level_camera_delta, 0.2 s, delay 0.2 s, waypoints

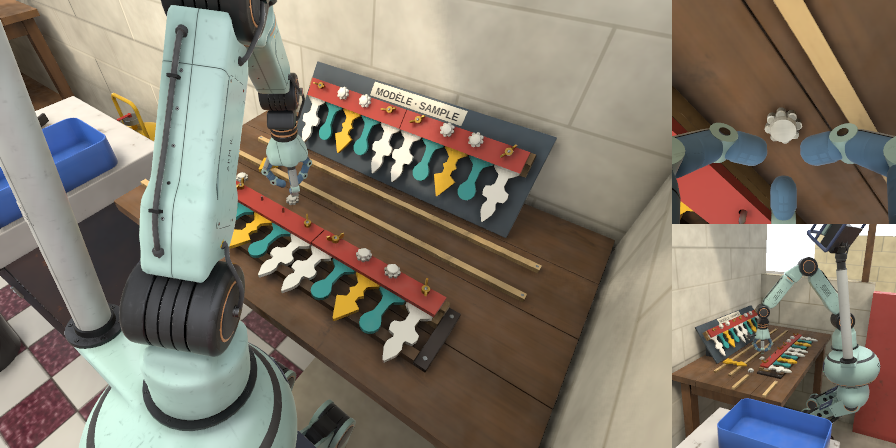R -121 629 743, 0 100 -1, 98 0 -22, 26, tips 0 -21 132, 18 10 133, -18 10 133. Base. Camera 676, -1 71 70, 100 2 0

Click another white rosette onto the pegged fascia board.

R500502500501501500501t500500500i500500500m500500500 B500500500
